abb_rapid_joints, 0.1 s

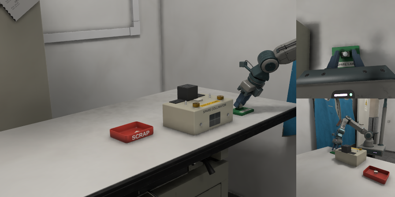R joints 81 54 76 117 -88 39 -131, 572 -220 39, 54 -7 -84, -13 -99 0, 36. Torso joints 398. Camera -75 1117 431, 64 -73 -24, -76 -65 -4
MoveAbsJ [81.4,54.2,76.1,116.6,-88.3,38.6,-130.8], vmax, fine, tool0;
g_MoveTo 35.7;
Set_torso [398.2];

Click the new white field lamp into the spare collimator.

g_MoveTo 8.7;
